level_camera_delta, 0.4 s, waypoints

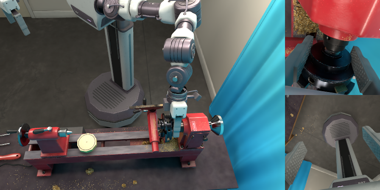R -502 556 716, 0 100 0, -75 0 66, 104. L 137 706 327, 2 90 -43, 6 -43 -90, 66. Camera 987, 2 83 56, 100 -3 0

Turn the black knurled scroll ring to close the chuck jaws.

R500500500 L501502501526500501490
